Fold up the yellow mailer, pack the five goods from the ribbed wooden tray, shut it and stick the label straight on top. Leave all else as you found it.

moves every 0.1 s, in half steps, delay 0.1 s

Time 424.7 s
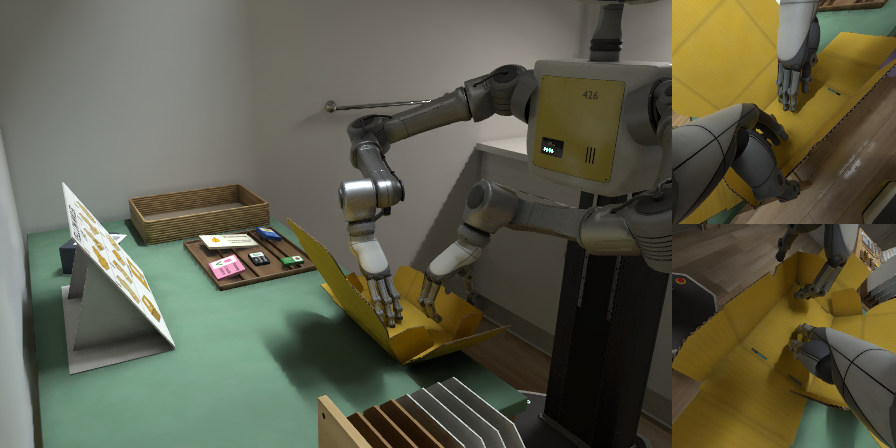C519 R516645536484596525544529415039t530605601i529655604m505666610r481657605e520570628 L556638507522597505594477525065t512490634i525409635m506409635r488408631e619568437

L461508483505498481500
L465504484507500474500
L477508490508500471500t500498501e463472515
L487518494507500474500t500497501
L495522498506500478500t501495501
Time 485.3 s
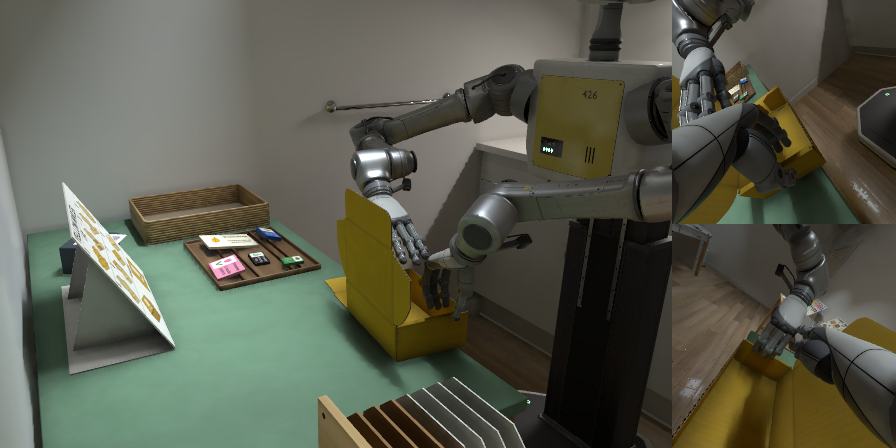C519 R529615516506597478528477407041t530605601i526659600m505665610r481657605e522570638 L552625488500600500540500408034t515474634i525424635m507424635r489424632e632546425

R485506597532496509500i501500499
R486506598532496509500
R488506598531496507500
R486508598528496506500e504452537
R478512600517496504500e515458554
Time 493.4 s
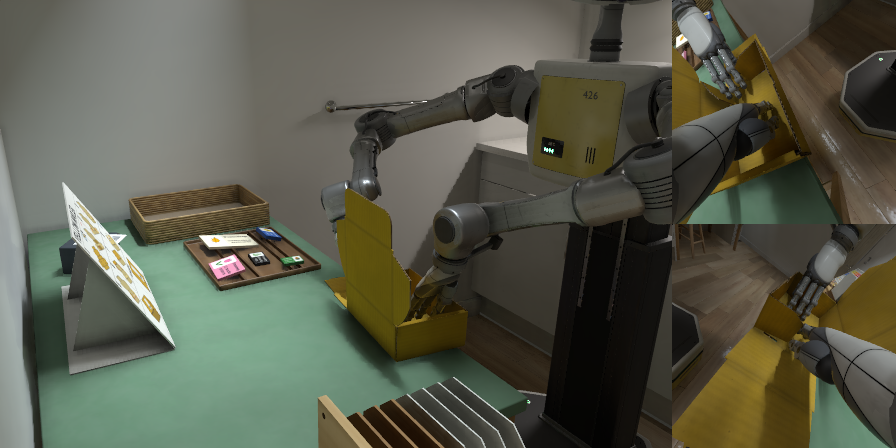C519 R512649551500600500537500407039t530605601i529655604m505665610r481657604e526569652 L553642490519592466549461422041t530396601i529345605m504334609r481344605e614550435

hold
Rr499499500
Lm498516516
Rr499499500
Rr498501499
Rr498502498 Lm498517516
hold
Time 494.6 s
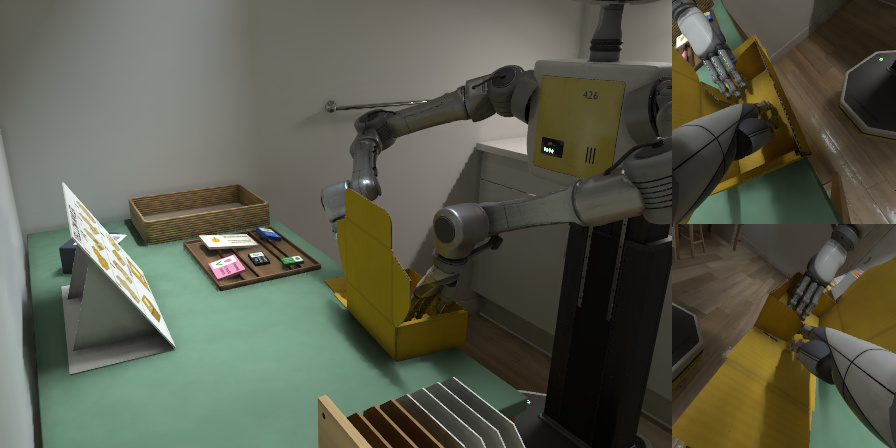C519 R512649552500600500537500407039t530605601i529655604m505665610r480657605e526569652 L553642490519592466549461422040t530396601i529345605m504334610r481344605e614550435

hold
Rr500499500
hold
Ri499500500
Rr499500500
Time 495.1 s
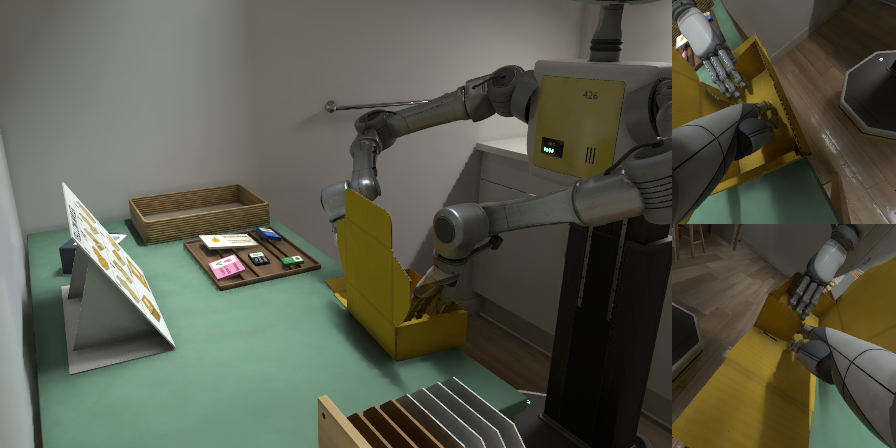C519 R512649551500600500537500407039t530605601i529655604m505665610r481656606e526569652 L553642490519592466549462422040t530396601i529345605m504334610r481344605e614550435

R499498503r499499501
R488494535 Lm499518516
R473490571
R468490591i501500500
R475490594500504500500r500502499
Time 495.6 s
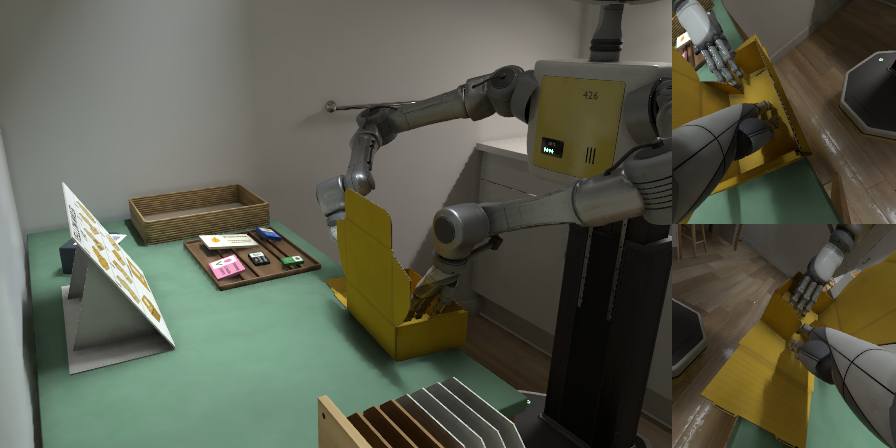C519 R508648562500600500537500407039t530605601i528655604m505665610r481655606e527566657 L552642490519592467549462422040t530396601i529345605m505334610r481344605e614550435

R504492591497514499500e531462572
R538496584495524498500
R560502575495532498500 Lm498517516
R570506562493536499500
R580510537491538499500e572512570
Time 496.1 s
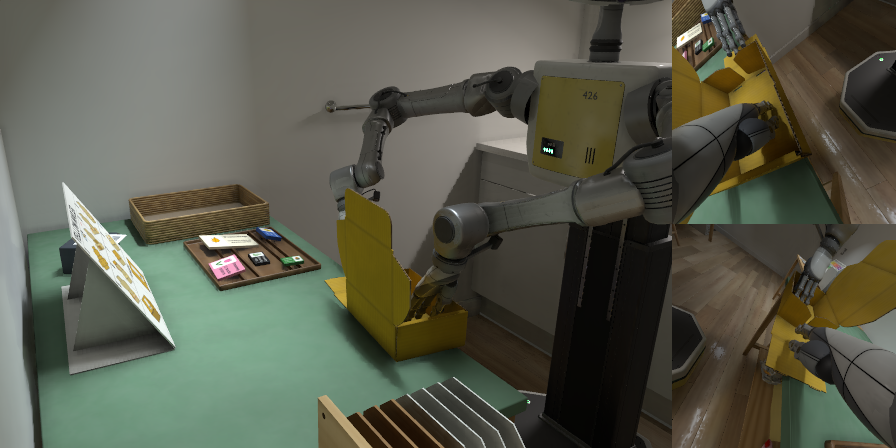C519 R515647585500600496517496402039t530605601i529655604m505665610r481657605e538556678 L552642490519592466549462422040t530396601i529345605m505334610r481344605e614550435

R586514510491538499500e589562565
R589516496489540500500r500500499e610600559
R590516494490542502500
R589520496491544504500
R582530495491544504500
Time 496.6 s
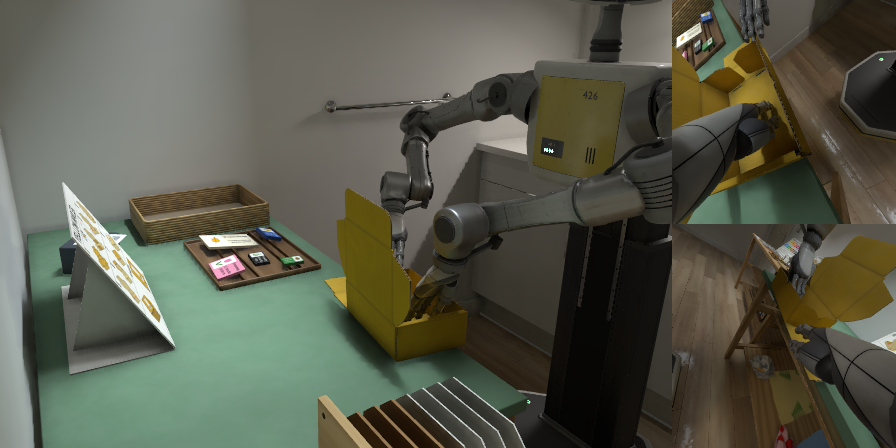C519 R538650587497599487480487403039t530605601i529655604m505665610r481656605e564573696 L552642490519592466549462422040t530396601i529345605m505334610r481344605e614550435

R569546494493540503500r500500501
R541564490497530503500
R513566484501520502500
R493540477 Lm499518517
R483512474r500500499
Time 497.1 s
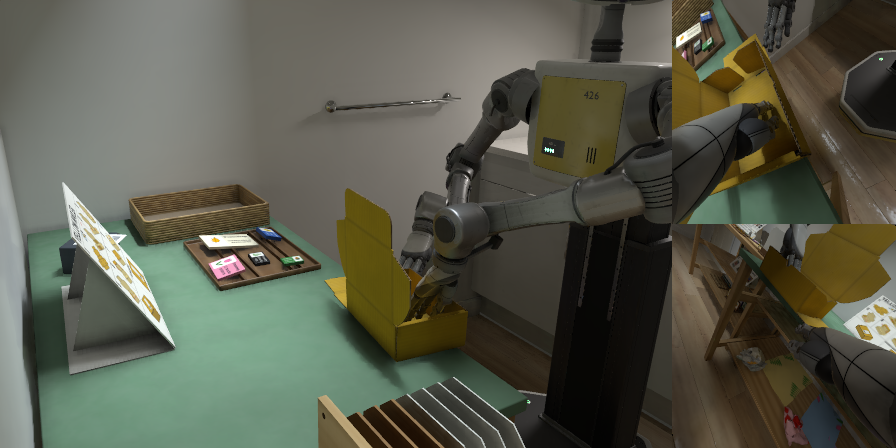C519 R550664585492599485454483413039t530605601i529655604m505665610r481657606e601602693 L553642490519592466549461422040t530396601i529345605m505334610r481344605e614550435

R479500474
R480498478r500500499
Lm498518516
R496490500500498500500r500501500
R492470507500492500500r500500501
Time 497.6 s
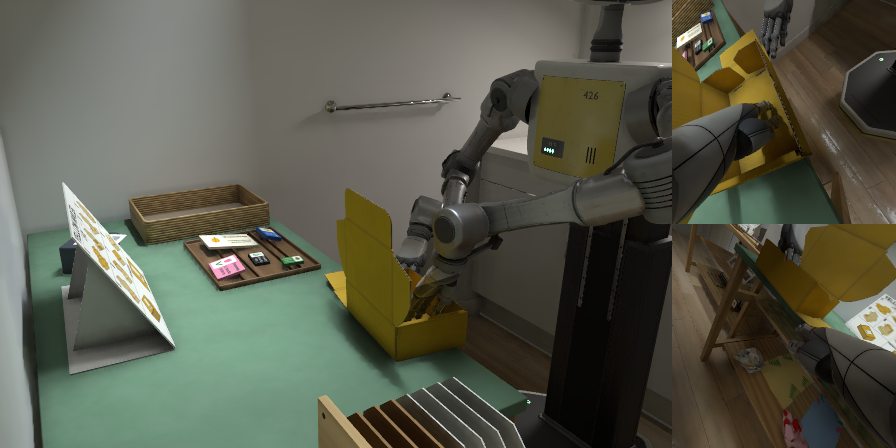C519 R546664580492599485454483413039t530605601i529655604m505665610r481656606e597606688 L552642490519592466549462422040t530396601i529345605m505334610r481344605e614550435

R482456509500482500500r500500499 Lm498518516
R473456507500474500500r500500499
R468460502498470501500r500501499
R464466497497466499500m498503497
R461474494499464498500
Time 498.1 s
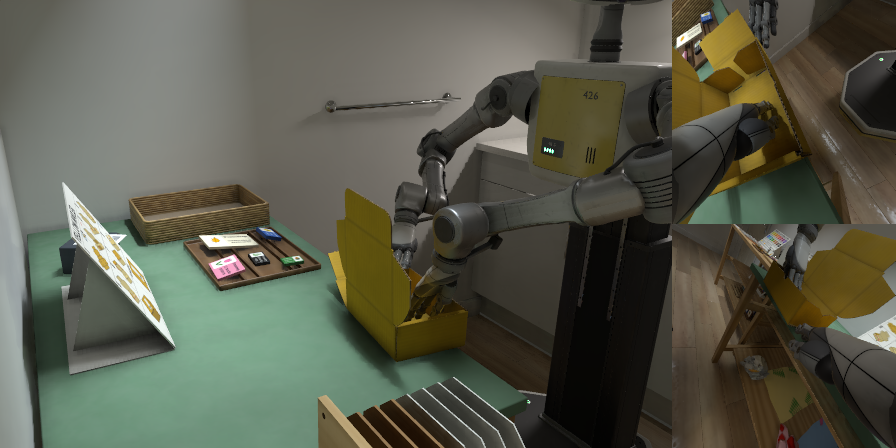C519 R540654582495599484474483405038t530605601i529655604m505663613r481657605e578591694 L552642490519592466549462422040t530396601i529345605m505335610r481344605e614550435

R458480493499464498500m499504496
R459482490499464498500
R458482487499466498500i498501499m500504495
R455482484499466498500i497501499m500504496e403406442
R451482481500466500500e421432439
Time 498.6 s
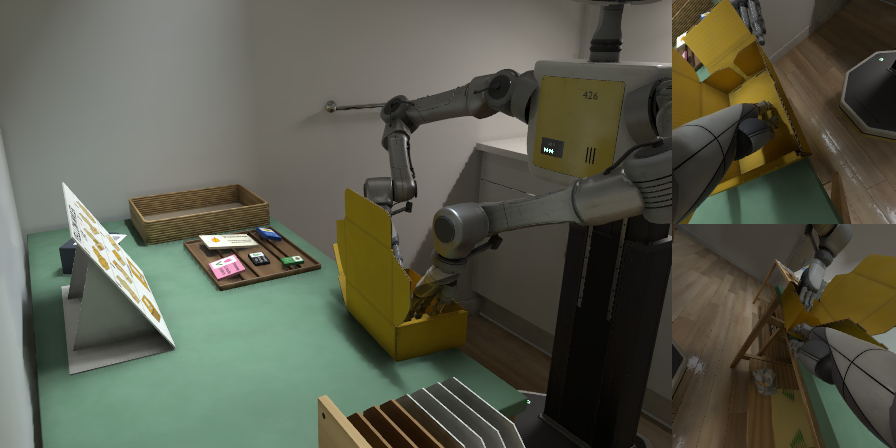C519 R530650580501599484508484402038t530605601i533654605m504663613r481657605e547564687 L552642490519592466549462422040t530396601i529345605m504335610r481344605e614550435

R458478472499468498500i495501499m501504495e441462444
R466474460499470496500i494501499m501506492e458496450 Lm500518517
R475468454491474495500m501507491e473516459 Lm502518517
R490460459481484490500i499500500m500507491
R504450462474494489500i501500501
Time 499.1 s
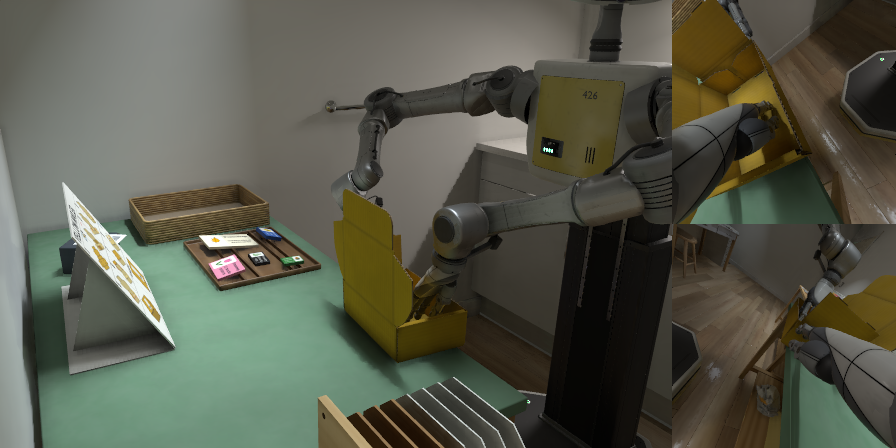C519 R521644571507598481535479409040t530605601i527655604m505666609r481657605e533556673 L552642490519592467550462422040t530396601i529345605m503334610r481344605e614550435

R513446458472498490500 Lm502518516
R518454458477498492500m500509490 Lm503517516
R511478474489500494500i501499500m500505494
Lm504517515
Lm504517516
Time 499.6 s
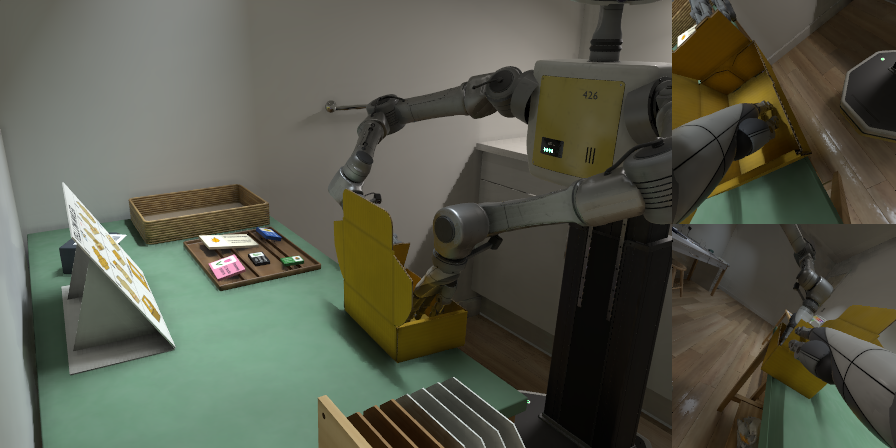C519 R523634563515592463534461415041t530605601i529654607m505670604r481657605e535561674 L552642490519592466550461422040t530396601i529345605m503334610r481344605e614550435

Ri500499500m499501499
Ri500499500m499500500
Ri500504495m499499502
Rt500499501i500505494m500497504 Lm504517516
Rt496483516i500497503m500493508r500498501
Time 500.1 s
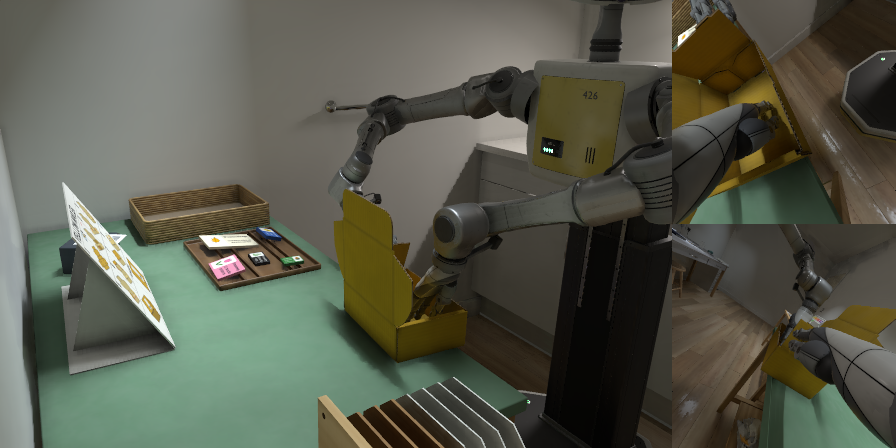C519 R523634563515592463534460415040t530605601i528651610m505670604r481657605e535561674 L552642490519592466550461423040t530396601i529345605m504334610r481344605e614550435

Rt489449533i498481516m501478519r502492508
Rt483414532i497471521m502459526r505480516 Lm504517515
Rt483407514i497472516m502461520r506474518
Ri499482509m501468511r505470516 Lm505518515
Rt495468495m500482504r503478509
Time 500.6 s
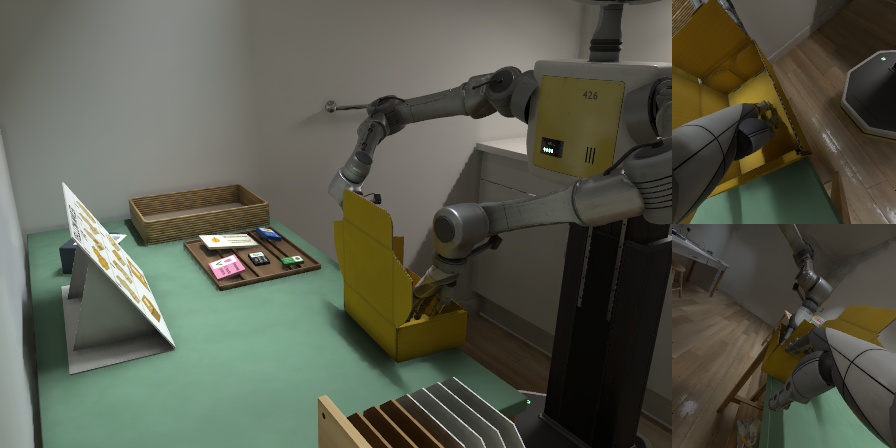C519 R523634563515592463534460415096t511508637i525616634m507626633r487631625e535561674 L552642490519592466550461423040t530396601i529345605m504334610r481344605e614550435

Rr501485505 Lm505518516
Lm504517516
Rt500499500r500499500
hold
R505484481490498496500t501506501i500494501m500497500r500498499 Lm504519518
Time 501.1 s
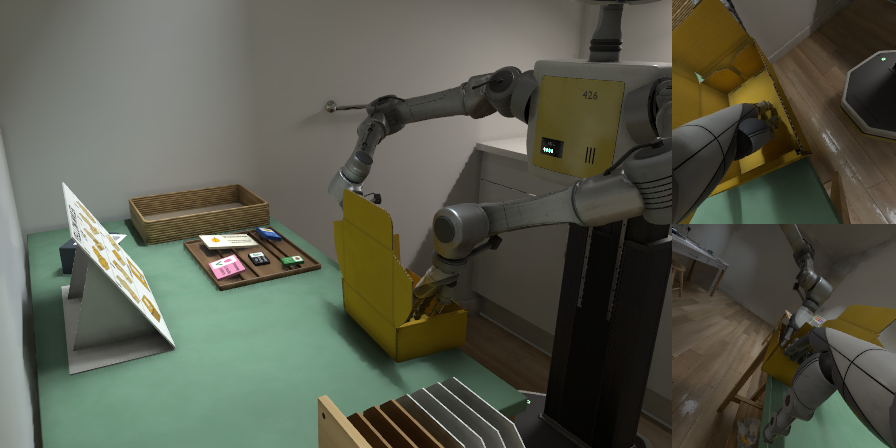C519 R523634563515592464534461415104t509489633i525613635m506612636r489612632e535561674 L552642490519592466550461423040t530396601i529345605m505334609r481344605e614550435

R513458452471494488500t501505501i500493501m500496500r500495500
R512456445466494486500i500494500m500496499r500495500e506558478
R510478461475496491500i500496499m500496499r500495500e505546481
R509496475484500493500i500497500m500495500r500495500
R509502479489500494500i500495500m500494500r500495500
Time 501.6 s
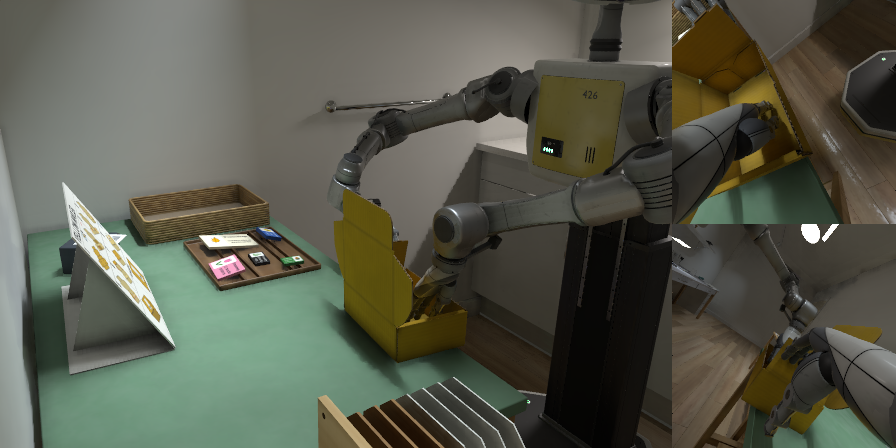C519 R526627552524581446533441427091t509495635i525601635m506604635r489605631e537571671 L552642490519592466550461423040t530396601i529345605m505335610r481344605e614550435

R509502479492500497500t500502499i500495500m500495500r500495500
R509506479495500498500t501503500i500497500m500495500r500495500
R508506482497500499500t501504500i500496500m500495500r500495500 Lm505518516
R507506484497500499500t501504500i500495500m500495500r500495500
R507508484t501504500i500496500m500495500r500495500
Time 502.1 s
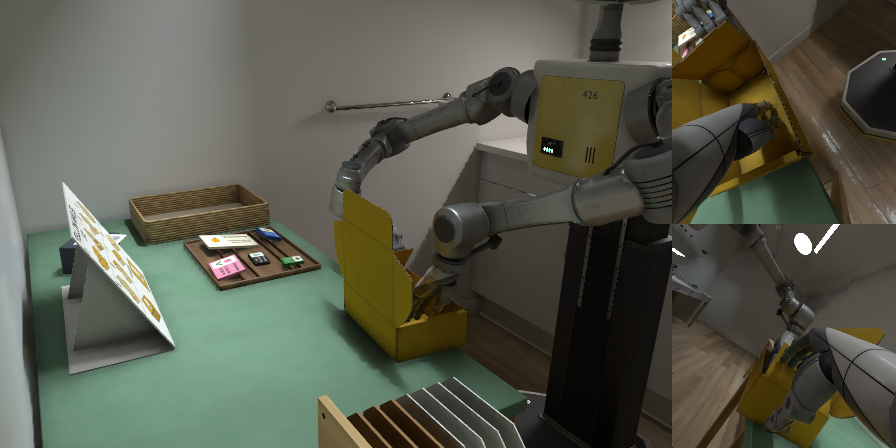C519 R528627548527576441531435431079t510499634i525593636m506595635r489597631e538577668 L552642490519592466550461423040t530396601i529345605m505335610r481344605e614550435

R507508484t501504500i500495500m500495500r500495500
R507508484t501504500i500495500m500495500r500495500
R508510482500502500500t501504500i499495500m500495500r500495500
R508512482503502501500t501505500i499495500m500495500r500495500
R507516480505500502500t501505500i500495500m500496501r500495500
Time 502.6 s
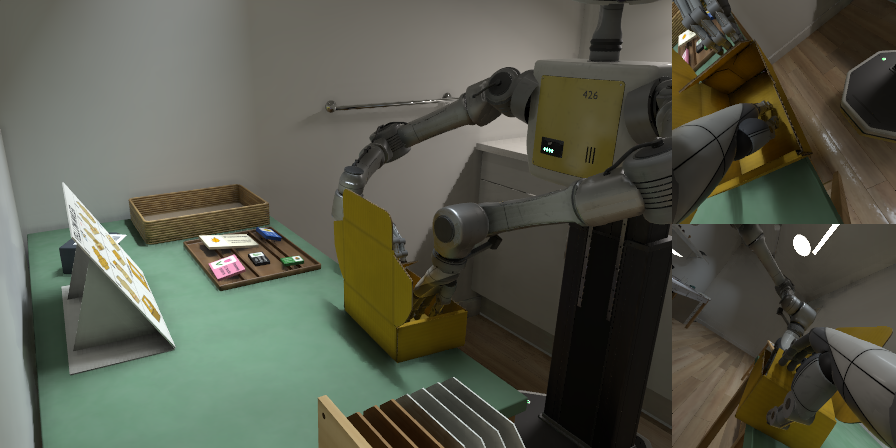C519 R530629544527575440530434431065t511506634i525586635m507587635r489589631e538580665 L552642490519592466551461423040t530396601i529345605m505335610r481344605e614550435

R508518477509500505500t501505500i500495500m500496501r500495500 Lm504517516
R508518477514500507500t501505500i500495500m500496501r500495500e472474479
R510518481525500509500t501505500i500495500m500501500r500495500
R507518484536500515500t501505500i500501500m500501500r500495500
R504516490537500517500t501505500i500502500r500495500 Lm504518516
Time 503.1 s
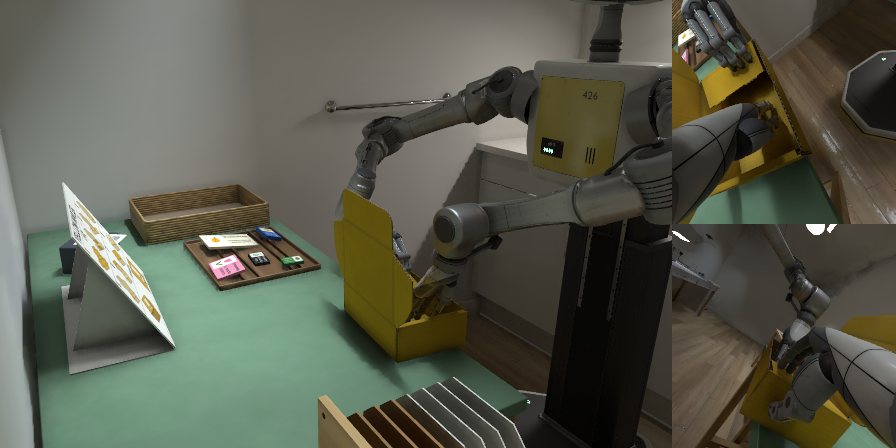C519 R532634539522585452534447422051t513514634i525579635m507583635r489581631e532575660 L552642490519592466550461423040t530396601i529345605m505334610r481344605e614550435

R504512494532500515500t501505500r500495500
R503512497529500512500t501505500r499500500e457414446
R502514499524502512500t501505500r500501500e464426443
R500514500523500510500t500501500e472438447
R501516502523500510500t500506499i500495499m500497499e477448449
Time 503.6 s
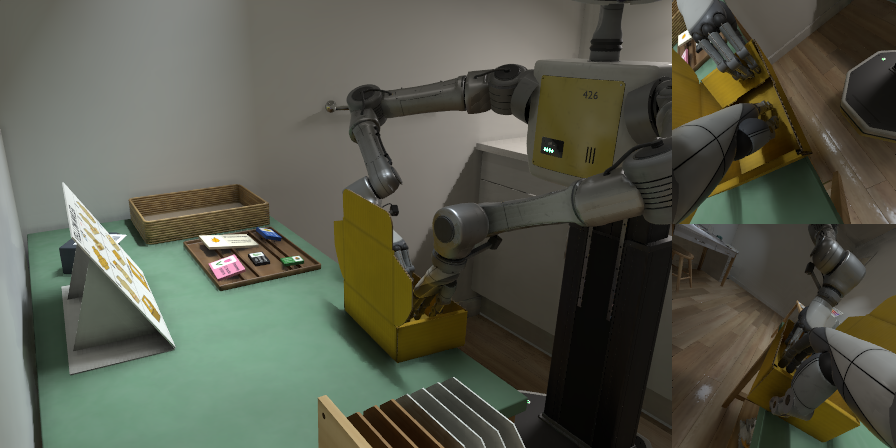C519 R532639538510597477539475412046t514521634i525582635m507584635r489579631e519552647 L552642490519592466550461423040t530396601i529345605m505334610r481344605e614550435

R503514501523500510500t500506499
R503512501518500508500t500506500i500495500m500497500
R499510503516500507500t500504500m500498500
R500510504514500507500t500503500i500496500m500498500
R500508504511500506500t500503500i500495500m500497500
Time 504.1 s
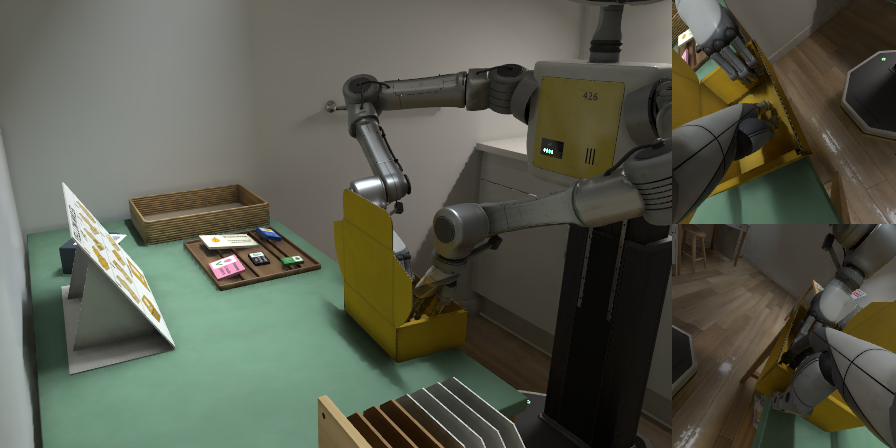C519 R531642540503600494541494409035t515527634i525578635m507580635r489579631e516544638 L552642490519592466550461423040t530396601i529345605m505334610r481344605e614550435

R500506504508500503500t500503499m500497500
R500502504505500502500t500503499i499496499m500497500
R500500504t500503499i499495499m500497500r500499500
Rt500503500 Lm505519517
Rt500504499i500495499
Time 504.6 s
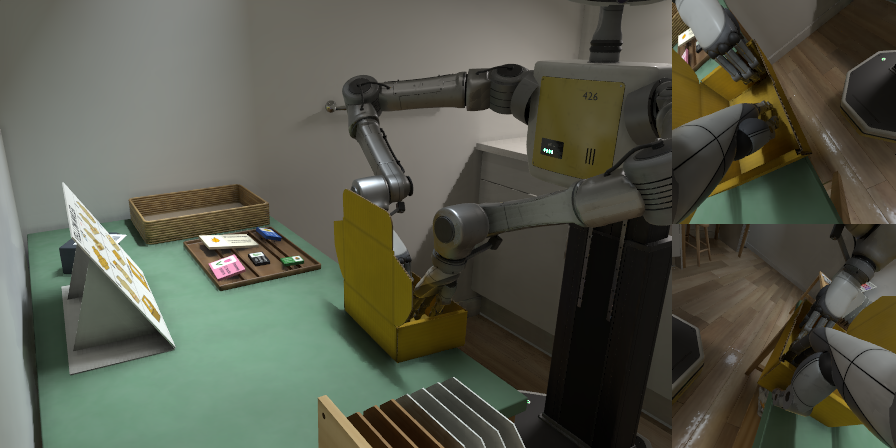C519 R531643541500600500541500409027t516532633i524575635m507576635r489578631e516545637 L552642490519592466550461423040t530396601i529345605m505334610r481344605e614550435

Rt500505499i500494499m500497499r500499500 L500500500500500500500
Rt500505499i500493499m500497499
Rt500506499i499492498m500496499r500499500 Lm502513511
Rt500508498i499492498r500499500 Lm500505504
Rt500509497i499491498m500496499r500498500 Lm500505504
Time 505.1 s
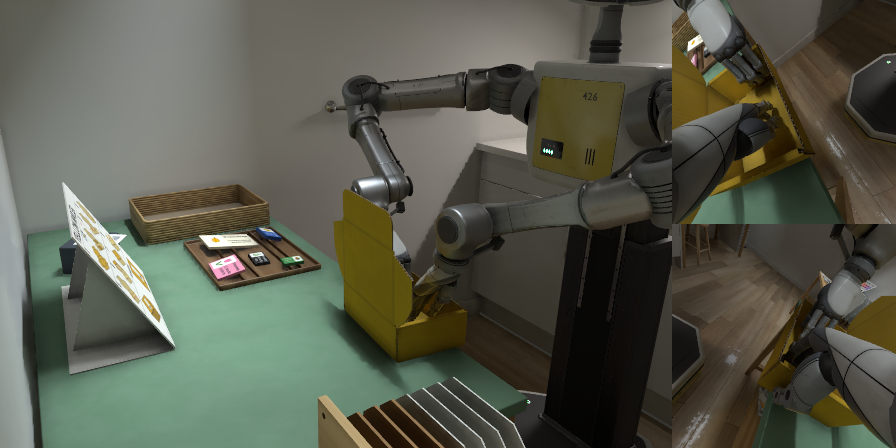C519 R531643541500600500541500409023t516534633i525573635m507574635r489577631e516545637 L551641490516594470552466422034t530396601i529345605m509346622r481344605e616550433

Rt500510497i499490498m500496499 Lm499503502
Rt500511497m500495499r500498500 Lm498502501
Rt500512496i499489497r500498500 L508512499490500491500m498500500
R501498504t501514496i499489497r500498500 L512524497480502482500m498500500
R500498506t501516495i499488497m500495499r500498500 L515534494473502476500m497500500
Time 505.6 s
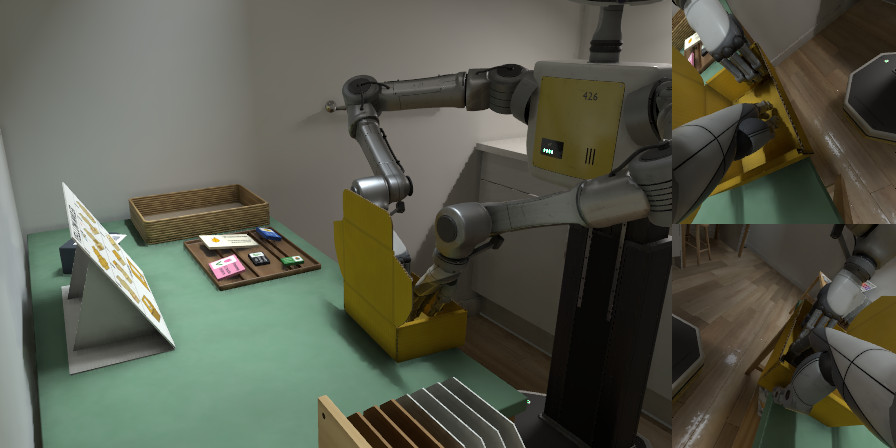C519 R531642541500600500541500409022t516534633i525572635m507573635r489574631e516545637 L552641490518593468551463422036t530396601i529345605m507343618r481344605e616550434

R500498506t501517495r500498500 L514536497478500477500m498502502
R499498503t501519494i499487497m500495499r500497500 L511534500481500480500m498504505
R497496499t502521493i499487496m499494498
Rt502522492i498485496r500497499 L507530501m498506507
Rt502524491i498485495m500493498
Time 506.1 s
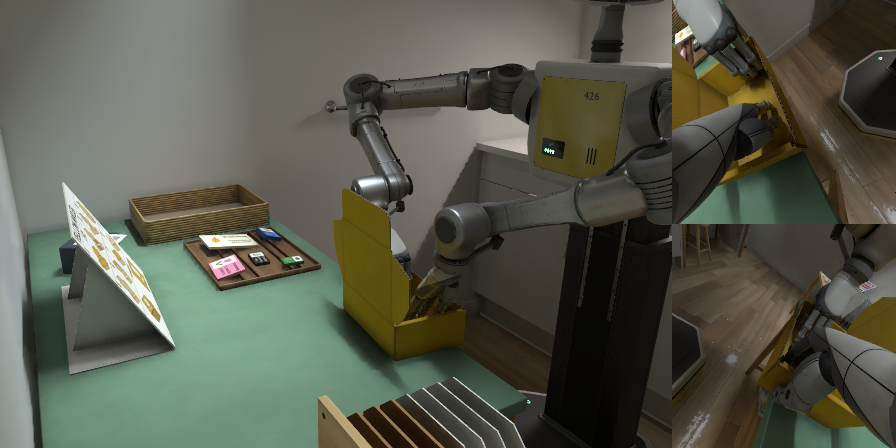C519 R531642542500600500541500409021t516534633i525571635m506571635r489571631e516544637 L553642489520592466550460423041t530396601i529345605m505333608r481344605e615550435

Rt502525491i498485495 Lm498507508
Rt502526490i499484495
Rt503527490 Lm498507508
Rt503528489i498484495m499493498 Lm498508509
Rt503528488i498484494r500498500
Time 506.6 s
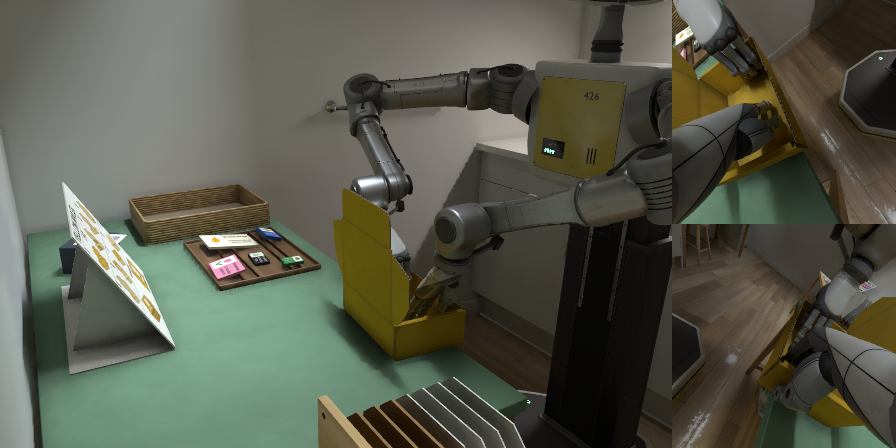C519 R531642542500600500541500409017t516536633i525568635m507569635r489569630e516544637 L553642489520592466549461422041t530396601i529345605m505333609r481344605e615550435

Rt503529487i498484494
Rt503531486i498483494m500493498r500498500
R500494496t503531486r500498500
R502490495t503532485i498484494m500494498r500497500
R503488492t503533484m500494498
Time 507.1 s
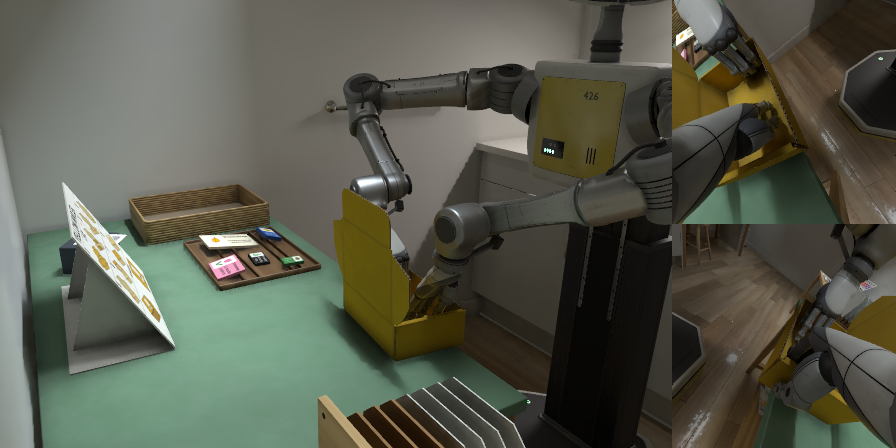C519 R530642543500600500541500409005t517540632i524560633m506562633r489566630e516544638 L553642489520592466549461422040t530396601i529345605m505334610r481344605e615550434

Rt503534483i498487495r500497499
Rt504536482i498486495m500494498r500497499
Rt504537481i498485494
Rt504538480
Rt504538479i498484493m499494497r500499500
Rt504538479
R503498492t504538479r500498500
R503510492t504538479i496485493
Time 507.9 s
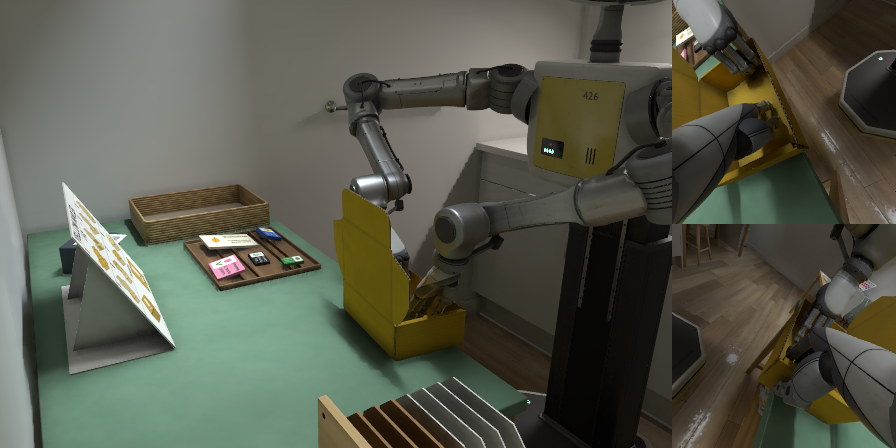C519 R530642543500600500541500409004t517540633i526559634m506560633r489561629e516544638 L553642489520592466549461422040t530396601i529345605m505334610r481344605e615550434

R503516492t504539478
R503522492t505537480i496482491m500494497r500498500
R503524492t505537480
R501526493t505537480r500498499
Rt505537481r500497499
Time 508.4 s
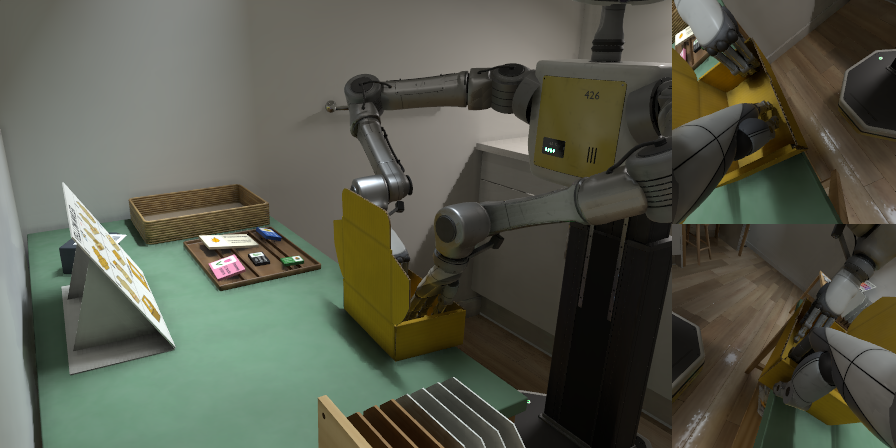C519 R530643543499600500541500409003t517539633i521558633m506559632r489560630e516545637 L553642489520592466550460423040t530396601i529345605m504334610r481344605e614550435

Rt505538480 Lm499508508
Rt505538480
Rt505538480
Rt505538480 Lm500508508
Rt505538480
Rt505538480 Lm500508509
R500520496t505538480 L504508500m500509510
R500518496t505538480 L503480503
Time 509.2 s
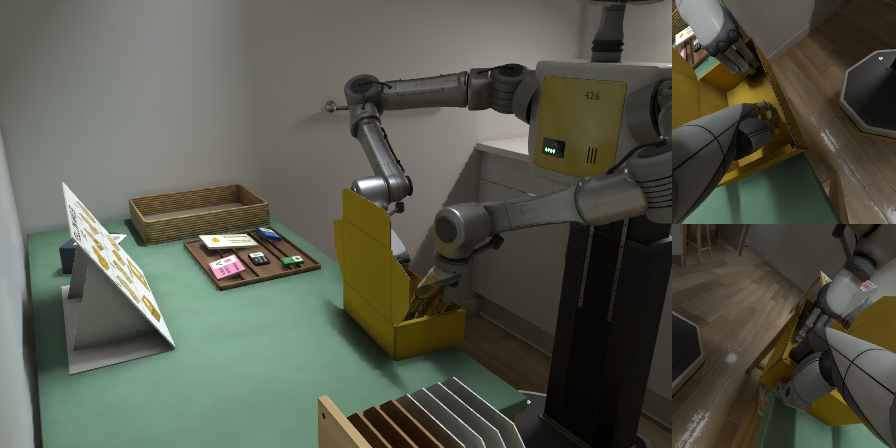C519 R531643542499600500541500409003t517539633i521558633m506559632r489559629e516545637 L553642489520592466550460423040t530396601i529345605m503334609r481344605e614550435

R501514497t505538480 L501454502m502508509
R503512501t505537481 L501438502
R505510502t505537481 L501430504m501497497e480442510
R503506503501500502500t505537481 L501428504m500494493e487444505
R503504503t505537481 L501430502m500494493
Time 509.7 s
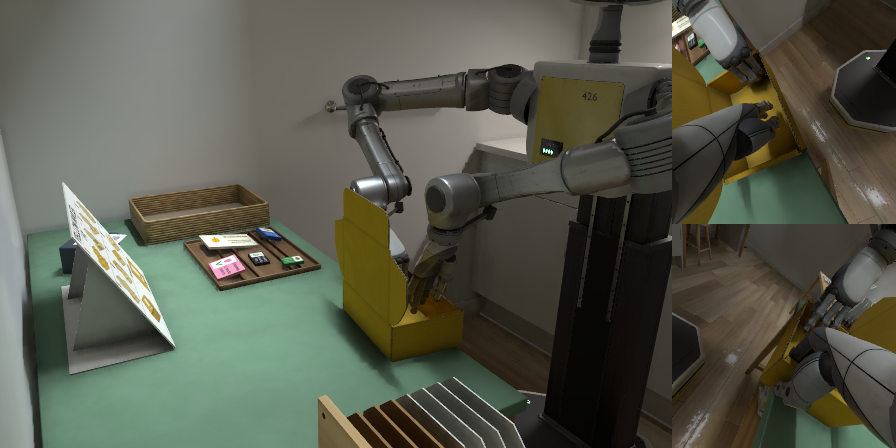C519 R530643542500600500541500409003t517540632i521559633m506560632r489560630e516545638 L553627489527587458546450426038t530396601i529345605m505340616r481344605e610540436

R503502503t504536481 L501432502m500496496
R495500509t504536481i500481491m500493497 L506446493504494505500m500498498
R480502515500498500500t504536481 L517468482511486511500
R465502521t504536481 L523480476515482516500
R453502523500496500500t504535482i503480491 L522484474516482517500
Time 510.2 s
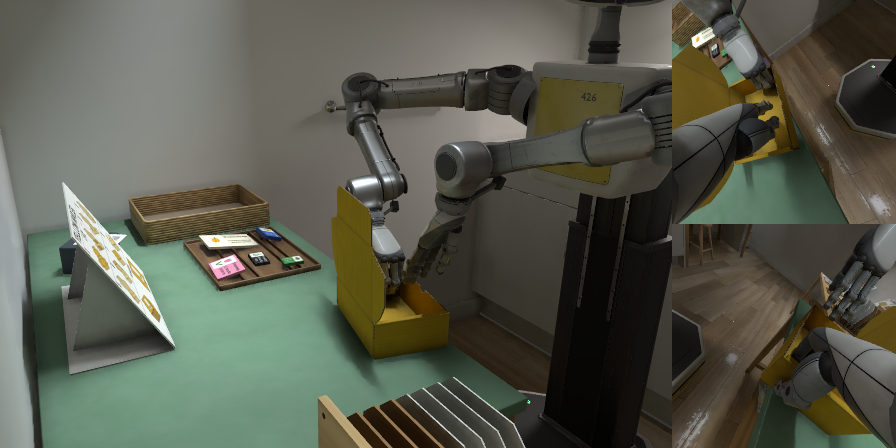C519 R527643544500600499542499409003t517541632i519561634m506560633r489559630e516543638 L555614488525590464553456427040t530396601i529345605m505334610r481344605e616530433

R447502528503494501500t504535482 L522484474516480517500
R445502529503496501500t504535482 L522484474516480517500
R447502528500496500500t504535481i503479490 L523486476516482517500
R445502529500496500500t504535481 L523484476516482517500
R445502529502494499500t504535482 L523484476516482517500
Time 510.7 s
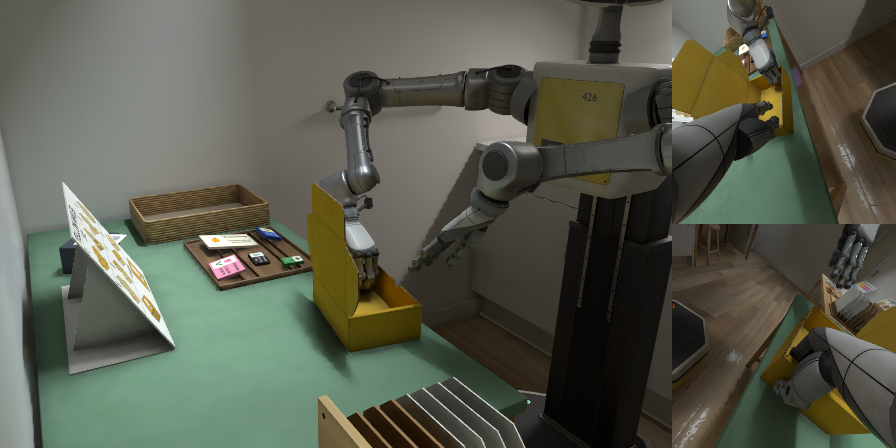C519 R512643551500600499546499411003t517541632i523561634m506560633r489559630e517542642 L560609481513597482572478434040t530396601i529345605m505334610r481344605e637531423

R447502528503494501500t504535481i497480490m499492496e502518499 L521486477516482517500
R447502528503496501500t504535481i496481491e500514496 L523486476516480517500
R444502527500496500500t504535482i499480491e500516494 L523486476516480517500
R454502525500496500500t504535482i498478490 L523488476516482517500
R463502519503496501500t504536481i491481491 L521486477516482517500
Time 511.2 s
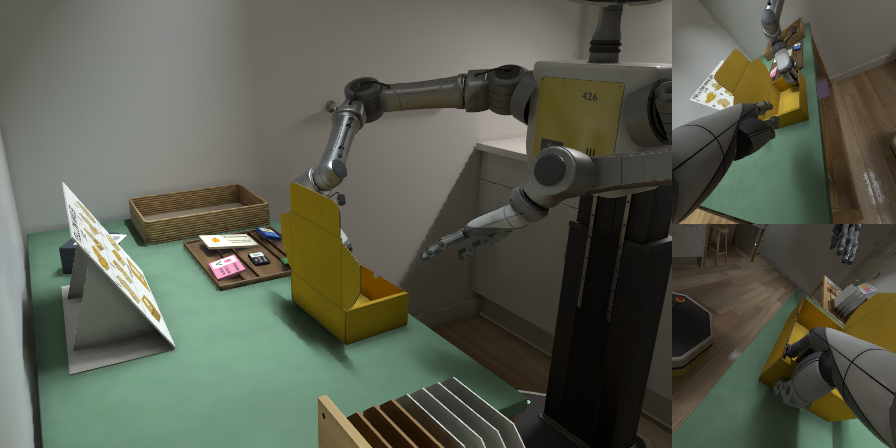C519 R496643558500600499550499414003t517540633i531558634m506561633r489562631e517546644 L565605475498600497585500447040t530396601i529345605m505334610r481344605e659533419

R477502513t505536481 L516490485512488513500
R490502506t505536481i492481490
R497502503500500500500t505536481 L500500500
Rt505535481r500494498
Rt504532485i502480491m500493497r500497499 L503500501
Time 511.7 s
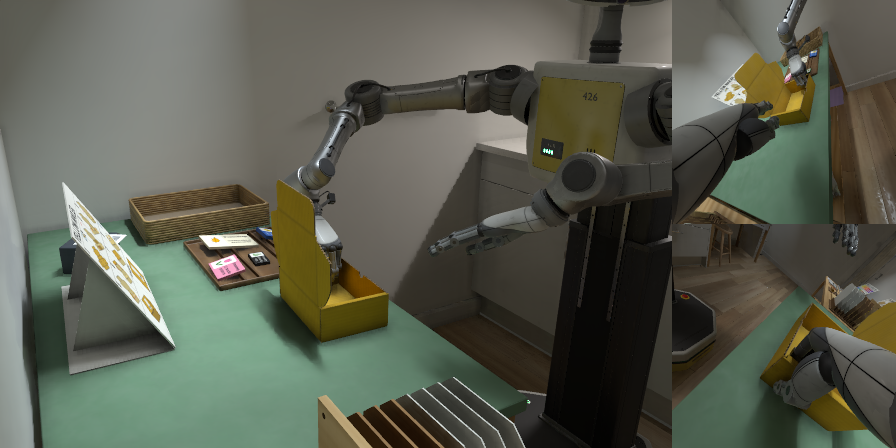C519 R492643560500600499552500415003t517542633i519561634m506560633r489559630e517548643 L567603473490599503588510453040t530396601i529345605m505334610r481344605e669534418

Rt502515495i503491497m500497499r500501500 L517500493500498500500
Rt500499500i499499500m500501500r500503501 L534502482500494500500
Ri496500500 L547502477500492500500
Rt500499500m500501500r500502500 L548504474500492500500
Ri499500499m500501500r500502500 L546504475500494500500
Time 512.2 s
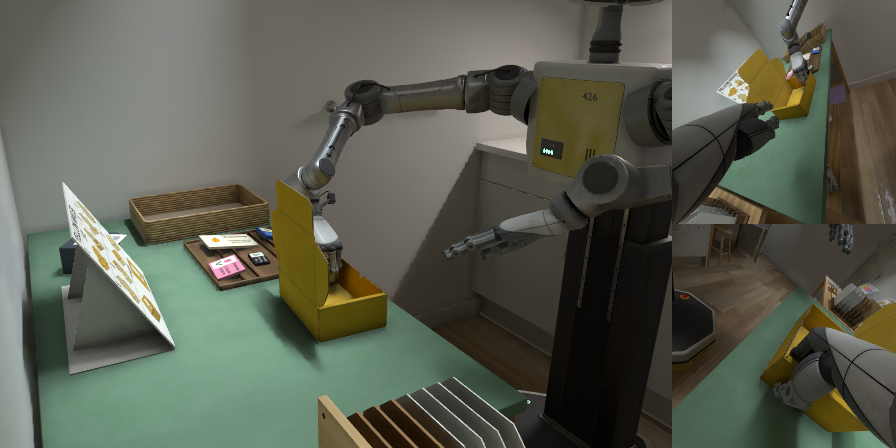C519 R492643560499600499552500414007t517539633i520563635m506562633r489561630e517548643 L575604468490599503590510457040t530396601i529345605m505334610r481344605e677532419

R503500501t500499499i500501499m500502500r500503500 L546504475500494500500
R503480501t499494500i500506500m500506501r500507500 L547502477500494500500
R501454502t498488500i502513500m501511501r500511501 L547502477499492498500
R501434502t498486501i502515501m501513502r500513501 L546502475499492498500
R503426501m501510501r500510501e500458511 L546504475500494500500
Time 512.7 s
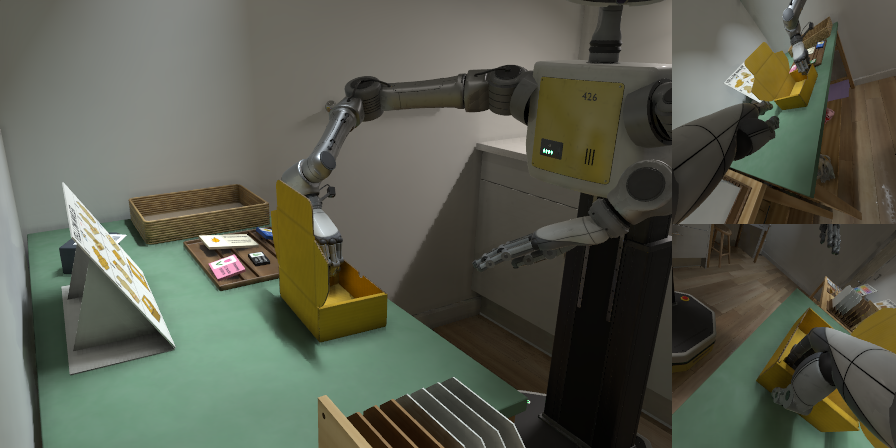C519 R492637561499600499552500414026t515530633i521572634m506571634r489571631e518545645 L587605461490599502592510463040t530396601i529345605m505334610r481344605e692526422

R498426512i503504501m500505501e504454516 L547504477500494500500e541474516
R495428524499502503500i503500500 L547502477500492500500e533468517
R488448546496502506500i502499500 L546502475500492500500e531468518
R483474570495502509500 L546504475500494500500e532476520
R478490580494504511500 L547504477499494498500
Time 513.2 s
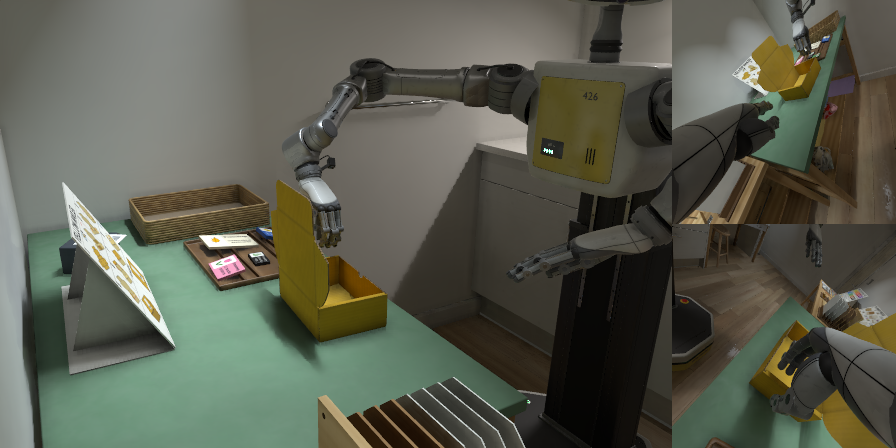C519 R490620568496600497551500414040t514523634i524579635m506579635r489579631e520533653 L600606454489599502594511469040t530396601i529345605m505334610r481344605e703518428

R481494581494504511500 L545504478499492498500
R486496557495502509500 L533502485
R495498524
R499500503
L500502500
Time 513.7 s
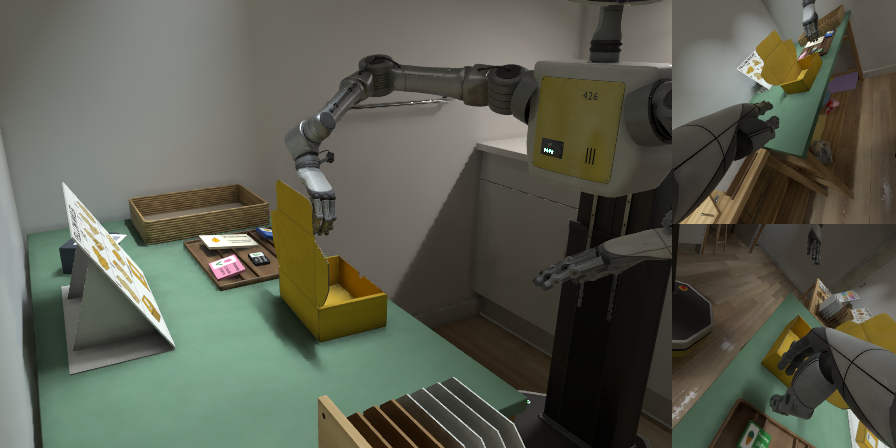C519 R486618582488599493549500413040t514523634i524578635m506579635r489579631e527531666 L608606450490599501596510473040t530396601i529345605m505334610r481344605e710512432

hold
hold
hold
R506496504
hold
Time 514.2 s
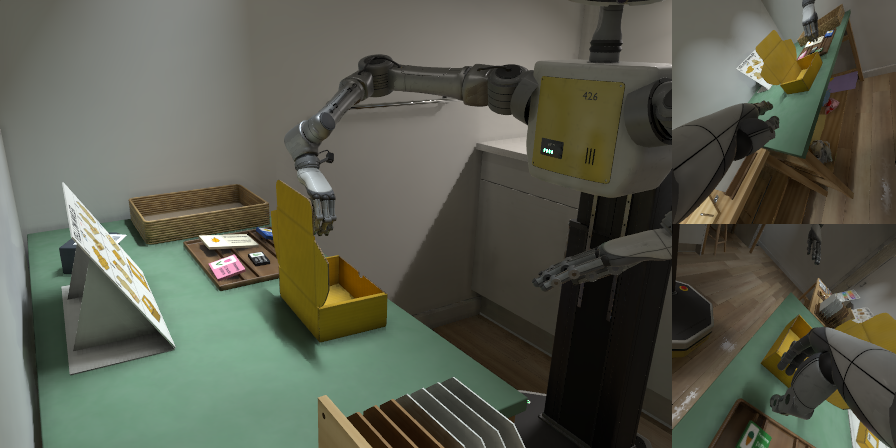C519 R486619582488599494549500413040t514523634i524578635m506579635r489579631e527531666 L608606450490599501596510473040t530396601i529345605m505334610r481344605e710512432

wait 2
Rt500498501i501504500m500501500
Rt497484502i501521499m500511500r499505500 L503498503
Rt494463497i501541491m500532495r500518499
Rt493450486i500552480m500547487r500545490
Rt495457480i499536482m500547479r500552481
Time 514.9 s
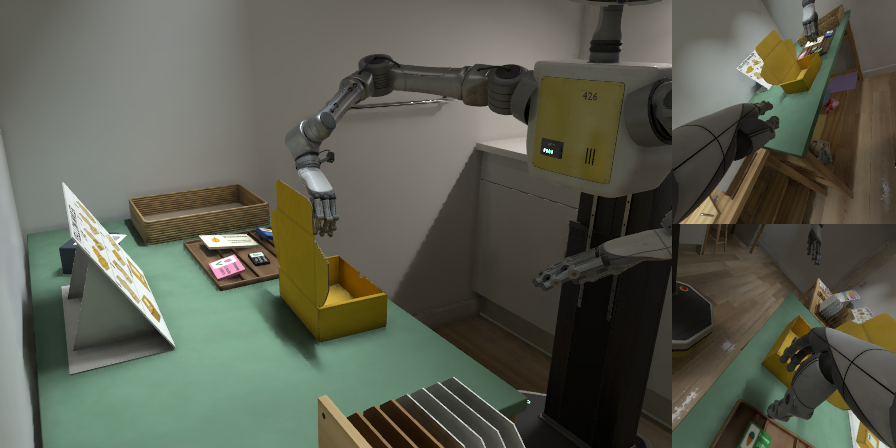C519 R486618582488599494549500413078t511504635i526602633m506594635r489587631e527531666 L608606450490599501596510473040t530396601i529345605m505334610r481344605e710512432

Ri499521486r500540479
Rt498484489m500514490
Rm500505496r500507494
hold
Rt500498497
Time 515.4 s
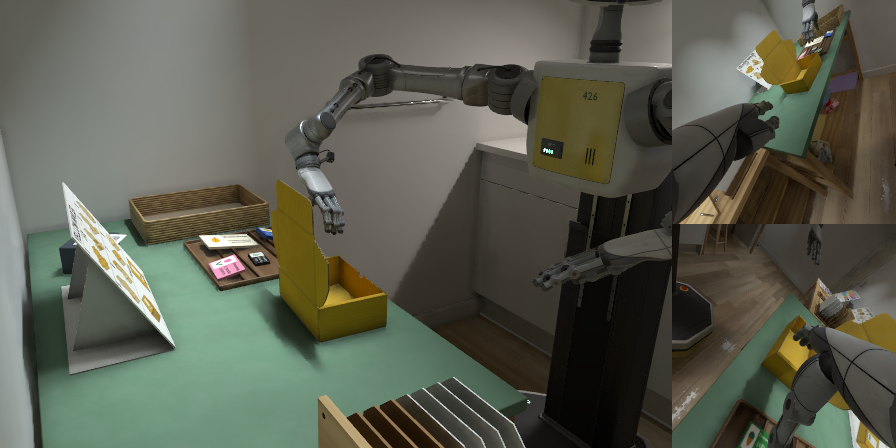C519 R486618582488599494549500413104t506462616i525642612m507642613r489643609e527531666 L608606450490599501596510473040t530396601i529345605m505334610r481344605e710512432

B500499500
B503494500
B507485500
B512474500
B516464500
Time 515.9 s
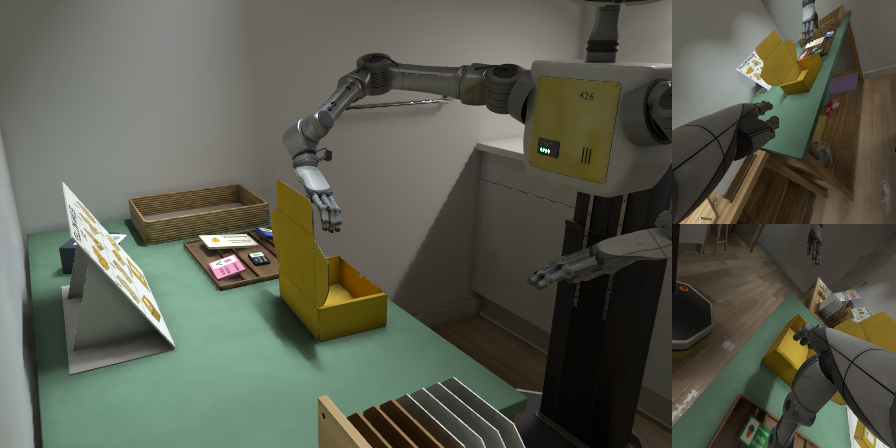C519 R483618584488599494549501413104t506461615i525642612m507643612r489643608e524531668 L605606452489599501596511473040t530396601i529345605m505334610r481344605e707512434

B519456500
B522449500
B525445500
B526442500
B526441500
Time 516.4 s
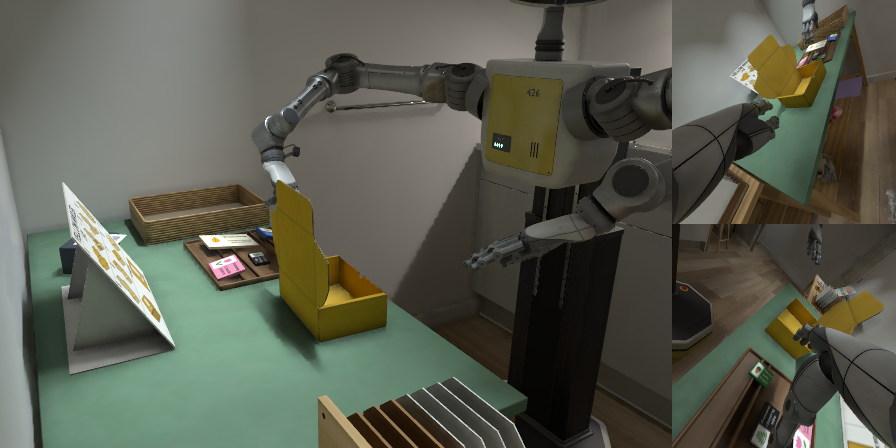C519 R459618602488599494549500413104t506461615i525642612m507643612r489643608e502531684 L580606470490599501596510473040t530396601i529345605m505334610r481344605e686512451

B526442500
B525444500
B523448500
B520456500
B516464500
